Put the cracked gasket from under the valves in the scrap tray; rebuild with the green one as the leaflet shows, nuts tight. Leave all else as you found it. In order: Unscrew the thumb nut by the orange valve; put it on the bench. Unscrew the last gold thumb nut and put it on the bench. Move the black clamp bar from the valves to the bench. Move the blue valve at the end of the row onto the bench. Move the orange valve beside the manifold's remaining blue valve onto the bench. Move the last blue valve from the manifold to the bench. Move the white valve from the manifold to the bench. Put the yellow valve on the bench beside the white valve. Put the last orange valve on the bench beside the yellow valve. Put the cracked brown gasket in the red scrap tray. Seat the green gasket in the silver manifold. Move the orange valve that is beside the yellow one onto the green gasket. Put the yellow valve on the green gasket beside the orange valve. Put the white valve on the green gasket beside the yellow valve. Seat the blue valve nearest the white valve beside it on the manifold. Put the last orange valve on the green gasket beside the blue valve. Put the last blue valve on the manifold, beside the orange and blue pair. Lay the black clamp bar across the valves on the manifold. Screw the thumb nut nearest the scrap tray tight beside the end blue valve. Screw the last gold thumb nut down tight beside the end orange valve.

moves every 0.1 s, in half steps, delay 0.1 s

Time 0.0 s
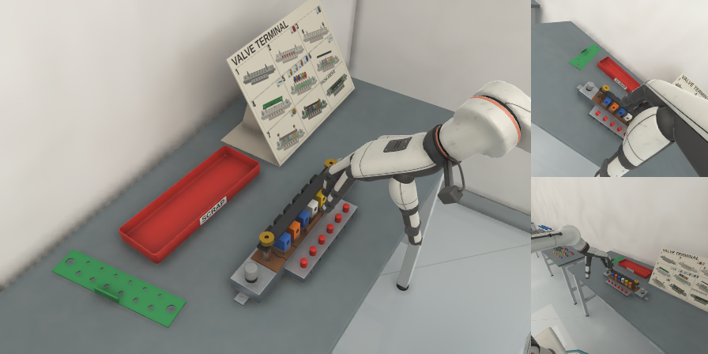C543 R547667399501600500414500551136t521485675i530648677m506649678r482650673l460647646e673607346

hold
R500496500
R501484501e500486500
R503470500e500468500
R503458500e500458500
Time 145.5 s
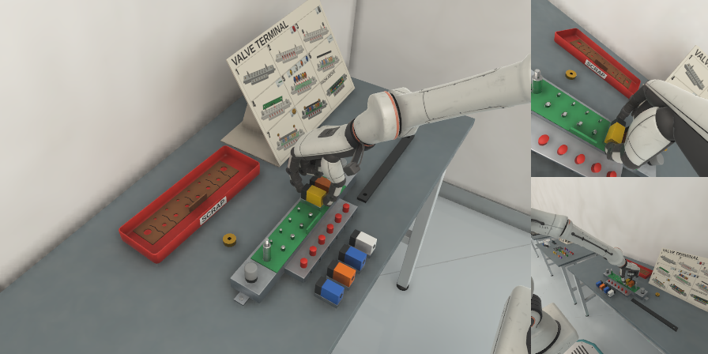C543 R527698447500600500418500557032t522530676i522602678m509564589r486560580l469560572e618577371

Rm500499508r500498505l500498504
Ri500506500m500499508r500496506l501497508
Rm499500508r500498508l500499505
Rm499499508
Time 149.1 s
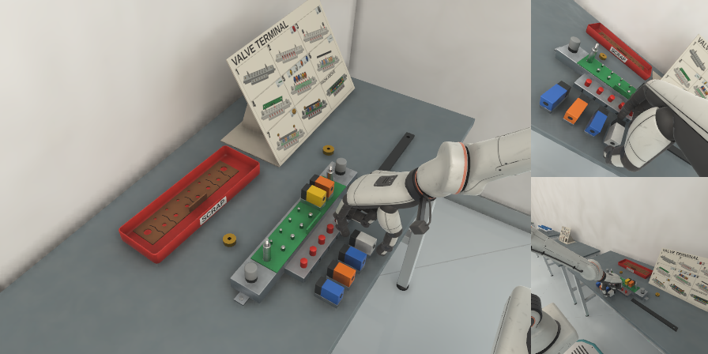C543 R552706420499600500418500557038t522525676i522608678m508562605r486557594l470555585e638573352

Rt500504500i500495500
Rt500504500i500495500
Rt499504500i499495500
Rt499504500i499495500
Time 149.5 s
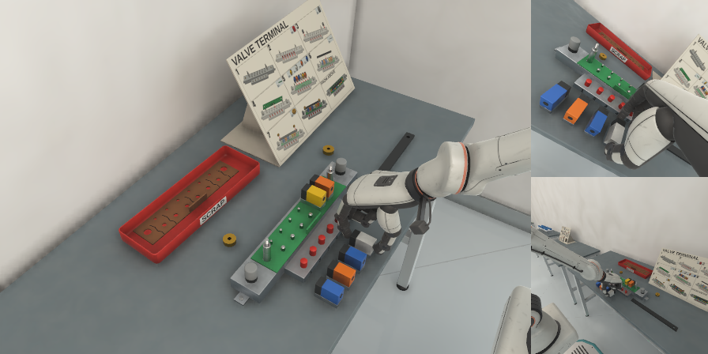C543 R552706420499600500418500557031t522530676i522603678m508562605r486557594l470555585e638573352

Rt500501500i500498500
Rt501508499i501490498m500500498r500500498l500500498
Rt501517496i502482495m500500495r500500496l500500496
Rt502524495i503476494r500500496l501501496
R501490499t502523494i503478494m500500495r500500496l501501496
R500470500t502524494i503477494m500500496r500500496l501501496
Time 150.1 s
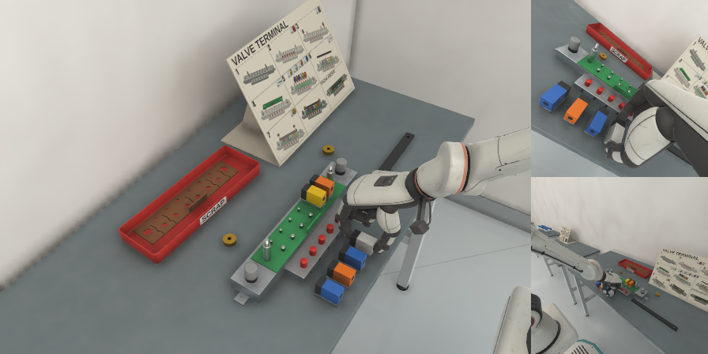C543 R552707420499600500418500557027t521532676i522599678m509562600r486557591l470556581e638573352

R500450500m500500496r500500496
R499434501m500500496r500501496l500501497
R484436512m500500496r500501496l500501497
R458452531m500500496r499501496l500501497
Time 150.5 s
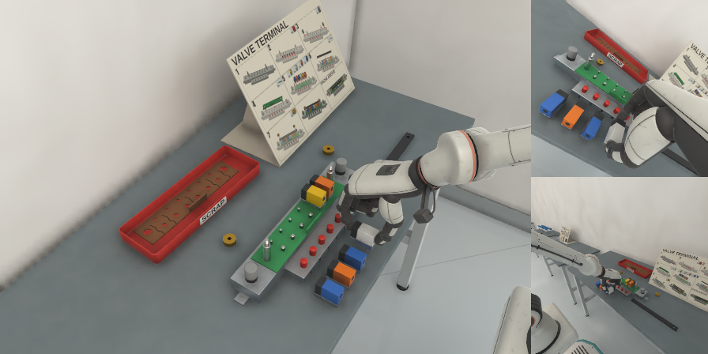C543 R551697420499600500418499557027t521532676i522599678m509562595r486557586l470557577e643574347

R432476547m500501496r499501496l500501497
R413488556
R409496557m500502498r500502498l500501498
R410498556501498501500
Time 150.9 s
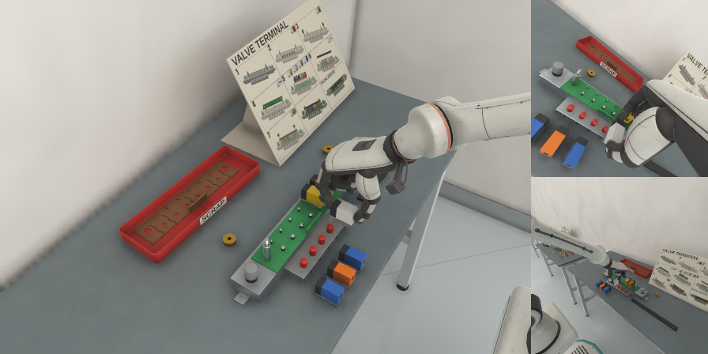C543 R538690429500600499418501557027t521532676i522599678m509563590r486558581l469558573e635573355

R429504547
R454514529r499502499
R478516512
R494508503
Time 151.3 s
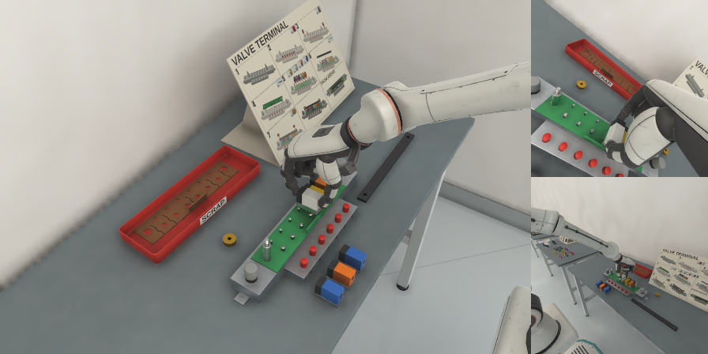C543 R523692438501600499418502557028t521532676i522599678m509564589r486560580l469559572e621575367

hold
hold
hold
hold
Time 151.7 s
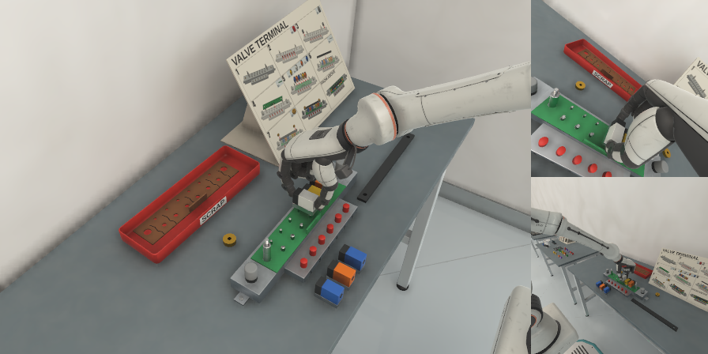C543 R522693439500600500418500557028t521532676i522599678m509564589r485561580l469559572e620576368

hold
R504498499
hold
hold
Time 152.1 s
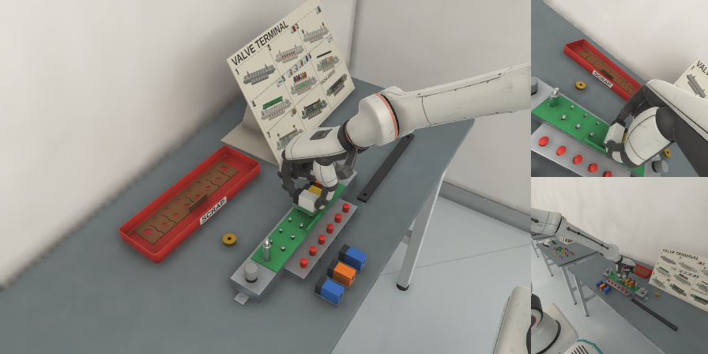C543 R522693439500600500418500557028t521532676i522599678m509564589r485561580l469559572e620576367

hold
R500502500
R497510500500502500500
R497514500
R500514500
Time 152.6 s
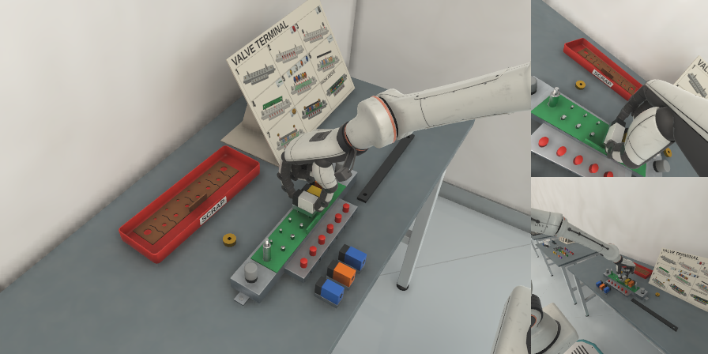C543 R521695439500600500418500557028t521532676i522599678m509564589r485561580l469559572e619576368

R503512500
R503512500
R501506499
R501500499
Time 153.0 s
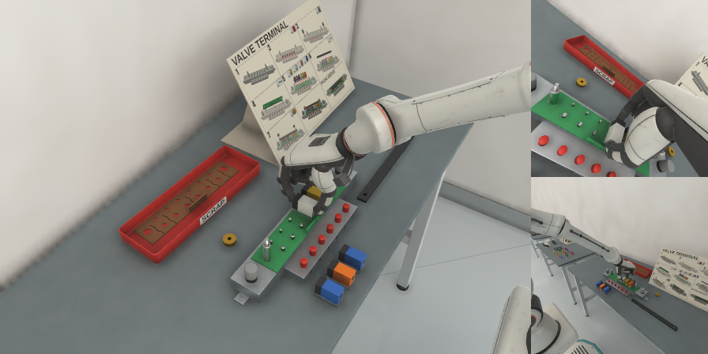C543 R522698439500600500418500557028t521532676i522599678m509564589r485561580l469559572e618576369

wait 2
Rt501512498i501488498
Rt500499500i500499500
Ri500501500
Rt500499500i500501500
Rt500499500i500502500
Rt500498500i500502500
Rt500491500i500509500m500499506r500497504l501498505
Rm500499508r501496505l500498505
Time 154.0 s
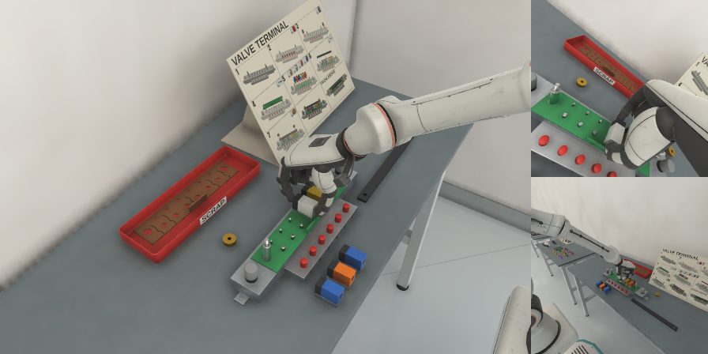C543 R522698439500600500418500557033t521529676i522603678m509564589r485561580l469559572e618576369

Rt500494500m500500508r500498509l501498508
Rm500500508r500499505l501499506
Rm500499507r500500504l500500504
Rm500499506r500500503l500500502
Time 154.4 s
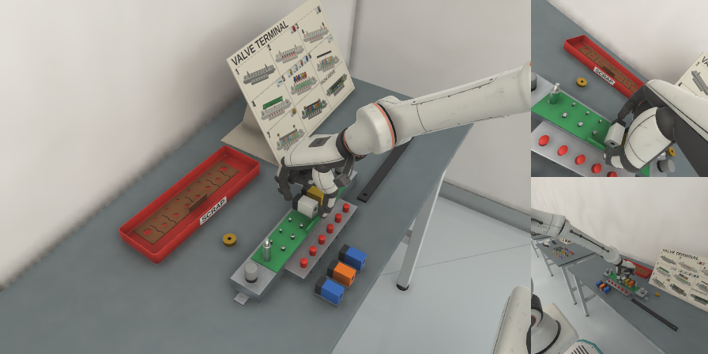C543 R522698439500600500418500557044t521522676i521611678m509563599r486558588l469556580e618576369

R501488499r500500503l500500503
R501470499r500500503l501500502
R509458492r500500503l501500502
R521458478l501499501
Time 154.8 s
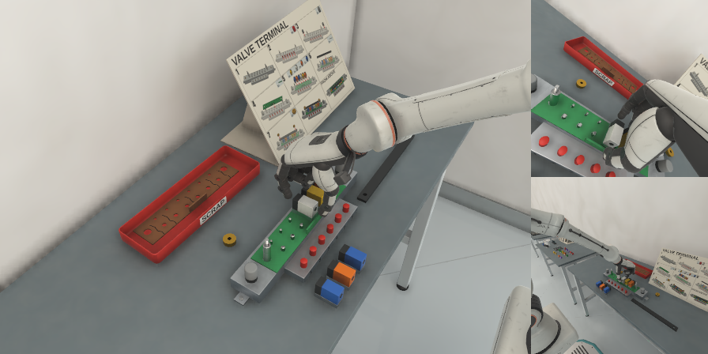C543 R521695439500600500418500557044t521521676i521611678m509562605r486557592l469556584e619576368

R536470456
R552486436
R563496423
R565500421
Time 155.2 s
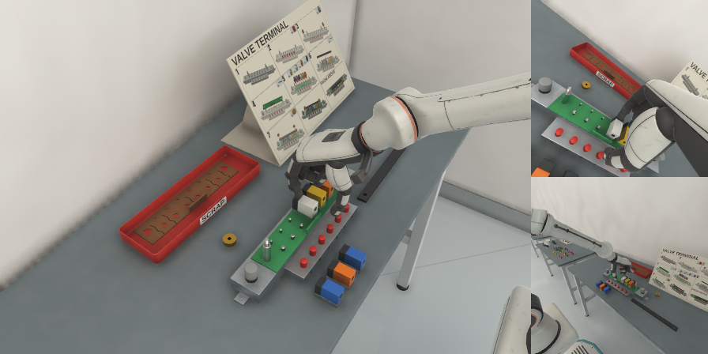C543 R528689430499600500418499557044t521521676i521611678m509562605r486557594l470555585e629574359

R563510423
R558526430
R545538445497498497500
R522544471
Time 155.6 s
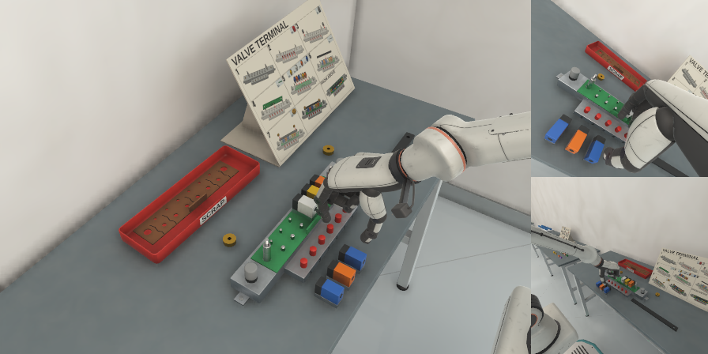C543 R542691414499600501418498557044t521521676i521611678m509562605r486557594l470555585e645574347

R506536489
R500518497
hold
hold
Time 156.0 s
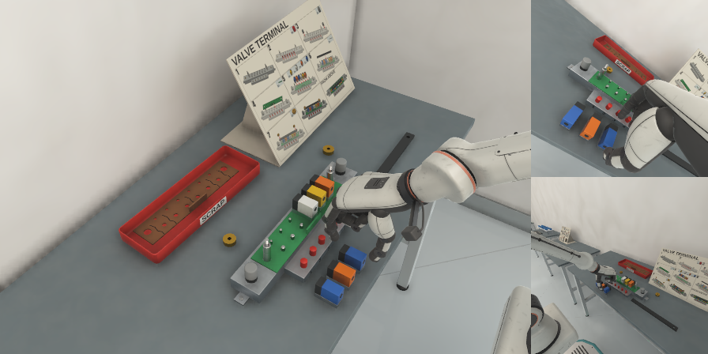C543 R545698410500600500418500557044t521521676i521611678m509562605r486557594l470555585e644574348

hold
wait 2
R501500501
hold
hold
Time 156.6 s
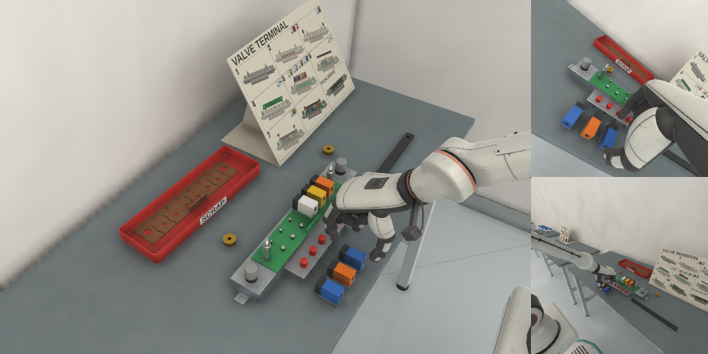C543 R545698410500600500418500557044t521521676i521611678m509562605r486557594l470555585e644574348

hold
R500518500
R500534500
R501540501
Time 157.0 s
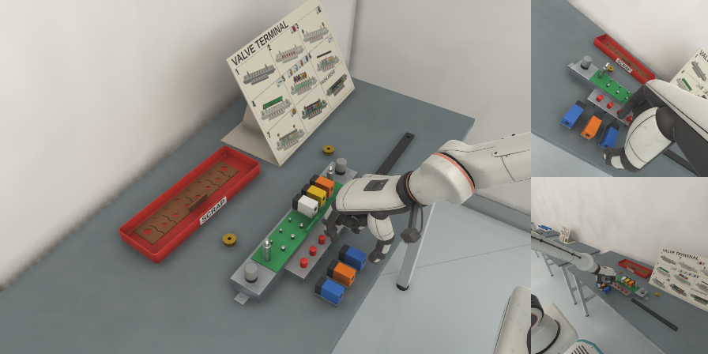C543 R545701410500600500418500557044t521521676i521611678m509562605r486557594l470555585e643574349

R501532501
R500518500
hold
hold
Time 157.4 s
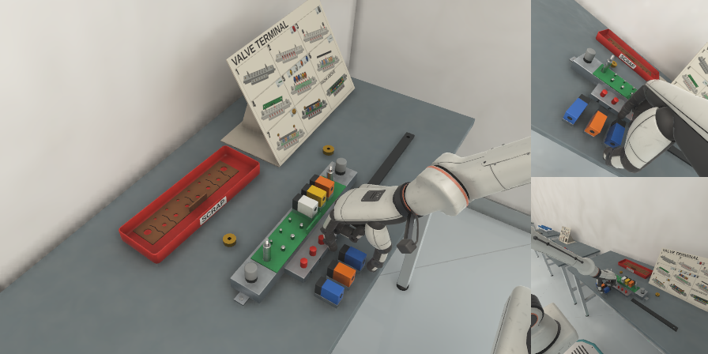C543 R545707410500600500418500557044t521521676i521611678m509562605r486557594l470555585e638573352

R503498500
Rt500504500i500497500
Rt500506500i500495500
Ri500495500
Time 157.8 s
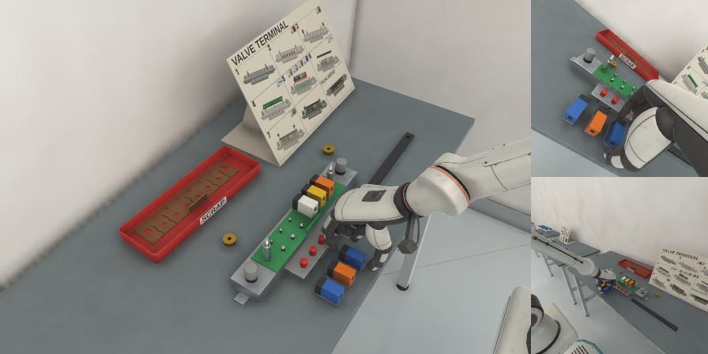C543 R545707410500600500418500557041t521523676i521609678m509562605r486557594l470555585e639573352

Rt500505500i500495500
Rt500504500i500495500
Rt500504500i500495500
Rt500504500i500495500
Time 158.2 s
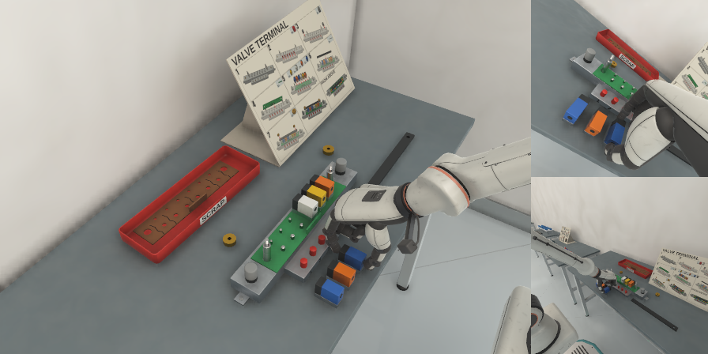C543 R545707410500600500418500557032t521529676i522603678m509562605r486557594l470555585e639573352

Rt500504500i500495500
Rt500502499i500496499
Rt501511498i501488497m500500497r500500497l500501497
Rt502520496i502480495m500500495r500500496l501500496
Rt502524495i502478495r500500496l501501496
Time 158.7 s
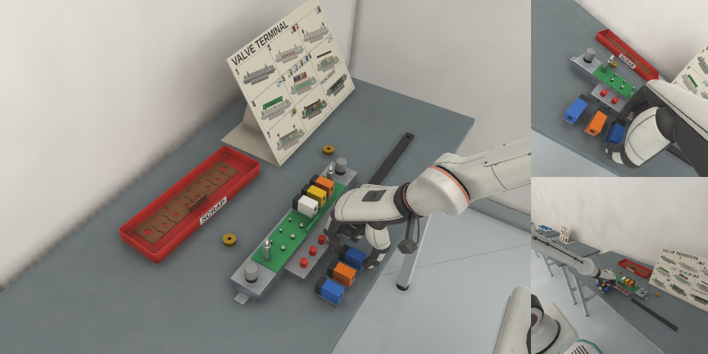C543 R545707410500600500418500557029t521531676i522600678m509562604r486557593l470555584e638573352

R500496500t502524495i503478495m500500495r500500496l501501496
R500478500m500500496r500500496
R500456500i503477494m500500496r500501496l501501497
R500436503m500500496r500501496l500501497
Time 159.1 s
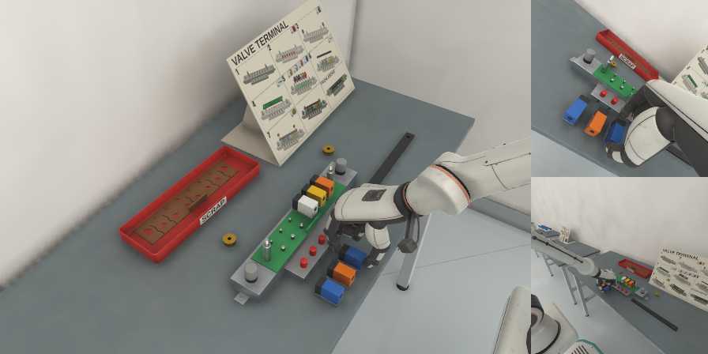C543 R545705410500600500418500557027t521532676i522599678m509562598r486557587l470557579e640573351

R493430507m500500496r500501496l500501497
R468446524m500500496r500501496l500501497
R440466544m500501496r499501497l500501497
R424486559
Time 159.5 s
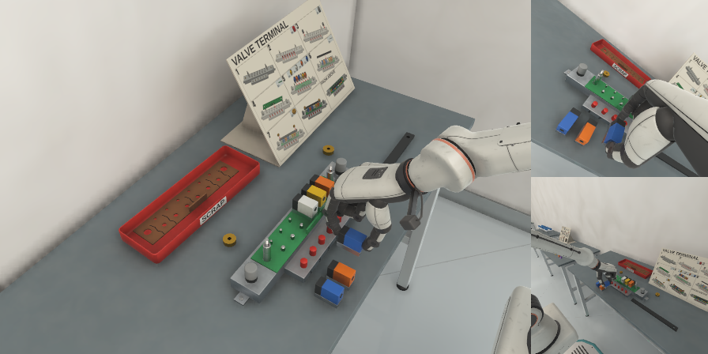C543 R542692412499600500418499557027t521532676i522599678m509562593r486558583l470558575e645574348

R420494563m500502498r499502498l500501498
R418498562
R425500558
R449510542
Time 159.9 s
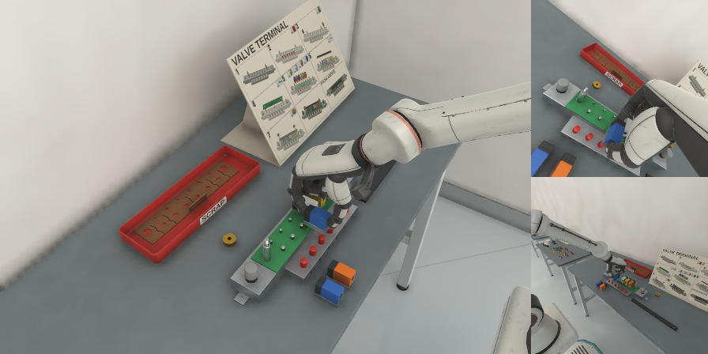C543 R524690425501600499418502557028t521532676i522599678m509564589r485560580l469559572e627574360

R472518523
R490512509
R499504501
hold
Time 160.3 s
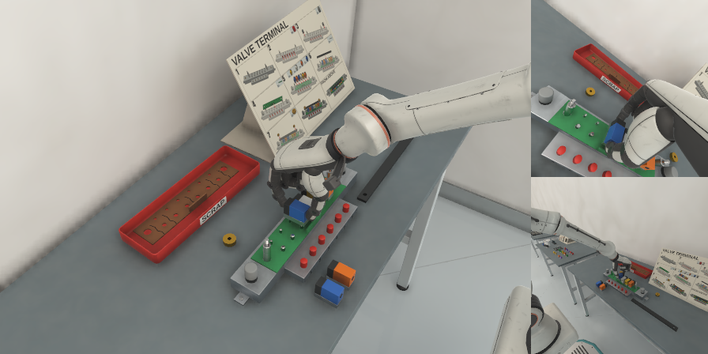C543 R516693431501600499418501557028t521532676i522599678m509564589r485560580l469560572e619576366

hold
R503498500501500501500
hold
R503502500
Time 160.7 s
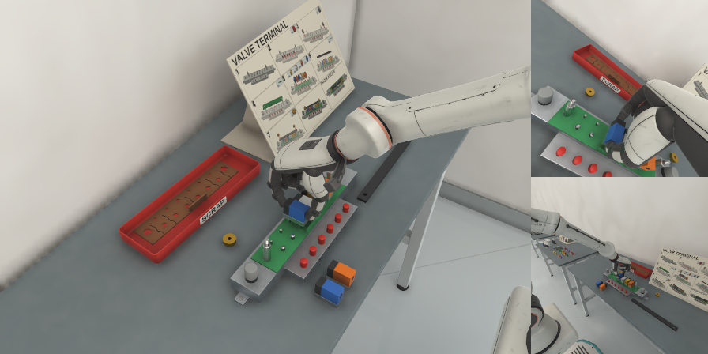C543 R516693431500600500418500557028t521532676i522599678m509564589r485560580l469560572e619576366

R501510499
R501518499
R501520499
R503516500
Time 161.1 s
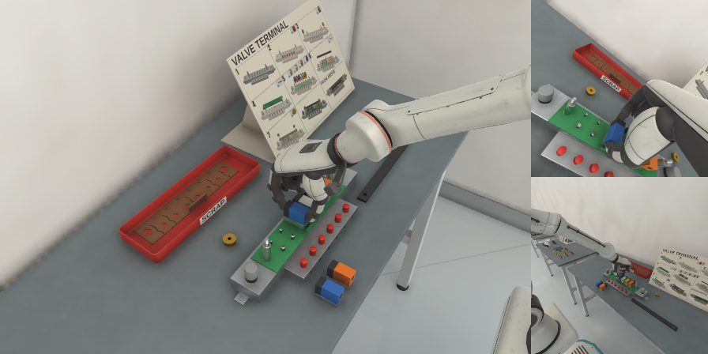C543 R516696431500600500418500557028t521532676i522599678m509564589r485560580l469560572e618576367

hold
hold
Rt501518496i502483496r500501499
Rt500506499i500494499
Rt500499500i500501500r500499500
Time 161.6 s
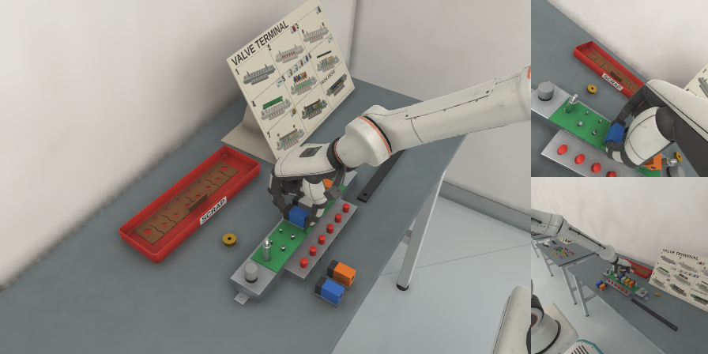C543 R517698431500600500418500557028t521532676i522600678m509564589r486560580l469560572e617576367

Rt500499500i500501500r500499500
Rt500498500i500501500
Rt500498500i500502500
Rt500494500i500505500m500499502r500500502l500499502
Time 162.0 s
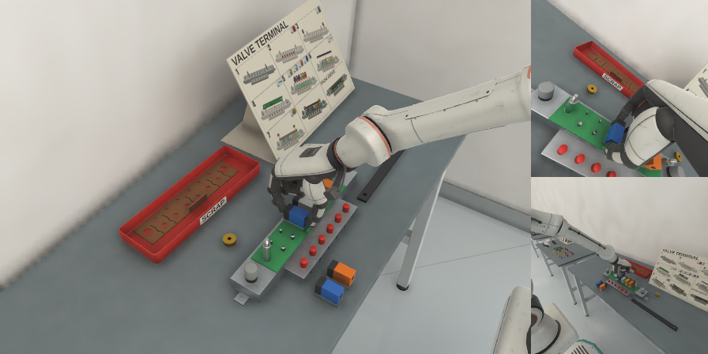C543 R517698431500600500418500557032t521530676i522602678m509564589r486560580l469560572e617576367

Rt500492500i500509500m500499508r500499505
Ri500507500m500497511l501497507
Rm500498511r500498509l501498504
Rm500499507l501498507
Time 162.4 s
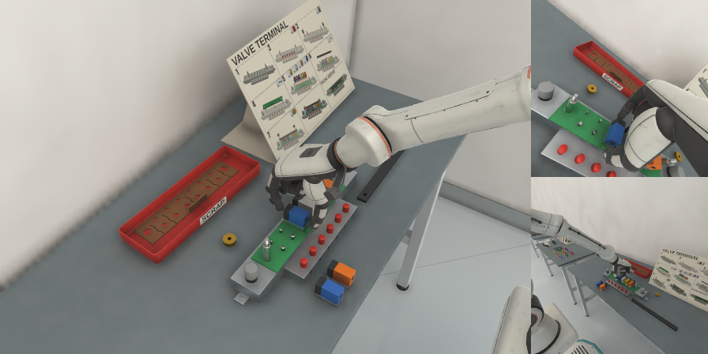C543 R517698431500600500418500557042t521522676i521611678m509562599r486559585l469557577e617576367

Rm500501504r500499506l501499506
R500496500m500501503r500500503l501499506
R500480500r500500503l500500503
R503462497l500500501
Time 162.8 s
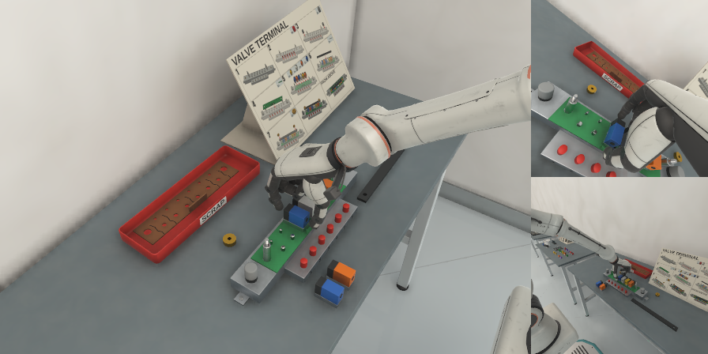C543 R516697431500600500418500557043t521522676i521611678m509562605r486557592l470555584e617576367

R513454482
R527462464
R543478441
R554492423
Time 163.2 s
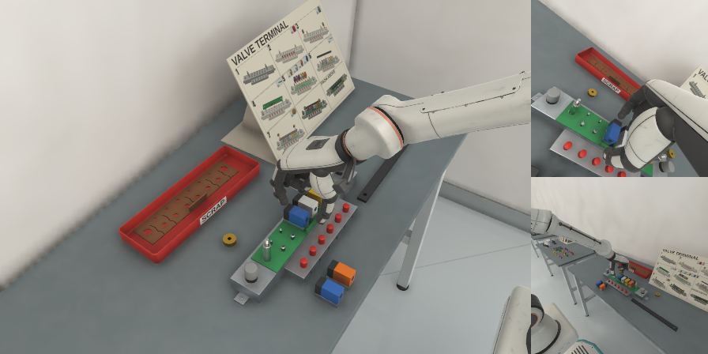C543 R520689426499600500418499557044t521522676i521611678m509562606r486557594l469555584e624574362

R559500416
R559504416
R556518419
R547532430
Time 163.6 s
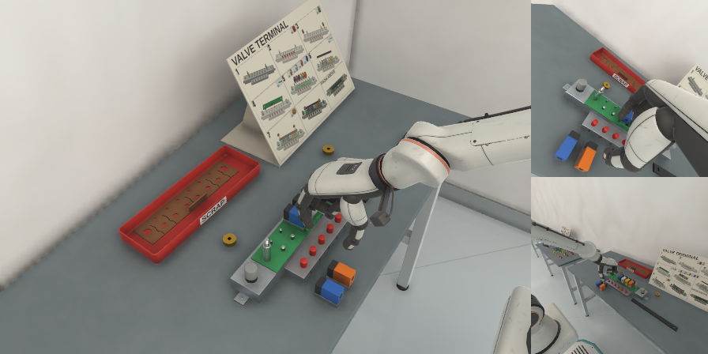C543 R533689408499600501418498557044t521522676i521611678m509562606r486557594l469555584e640573352

R530542456
R512542481
R502530493
R500512497
